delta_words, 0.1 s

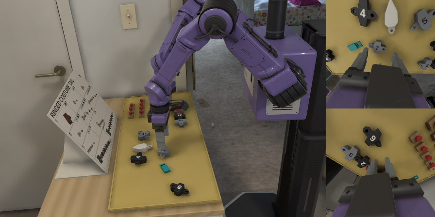R -41 648 1213, 0 100 -1, -86 0 51, 27. L -51 643 944, 1 100 0, 16 0 99, 70. Base. Camera 1500, -4 48 88, 100 8 0

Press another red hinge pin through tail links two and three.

R left 57 away 66 cw 30 L left 35 down 2 near 16 ccw 32 B500500500
